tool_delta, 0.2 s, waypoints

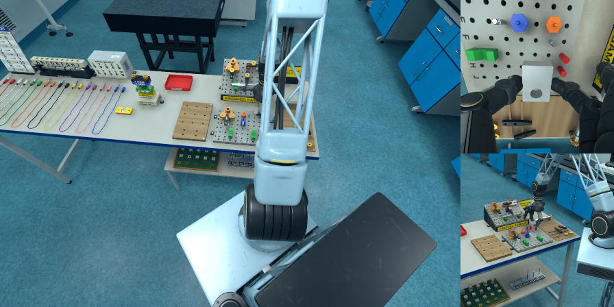R 156 766 745, 1 100 5, 10 -5 99, 37, tips 0 -32 176, 30 95 176, 0 28 178, -30 94 176. Camera 876, 0 85 53, 100 0 0

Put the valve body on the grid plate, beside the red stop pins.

R503497542499500500485t500522493i500500500m500469488r500500500
